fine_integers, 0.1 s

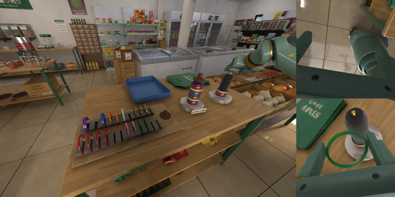R 577 -680 238, 65 -46 -61, -64 -76 -11, 70. L 433 378 230, -1 0 -100, 0 -100 0, 110. Base. Head -20 34. Camera 219 -30 420, 78 -28 -56, -34 -94 0
57707,-68037,23816,24589,-9795,12696,7045,43284,37817,22989,31392,7,-113,11000,0,0,0,-3434,5909

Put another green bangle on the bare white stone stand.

60562,-72151,23146,23724,-8206,13901,6062,43293,37822,22984,31393,8,-123,11000,-15,-3,1,-3426,5909
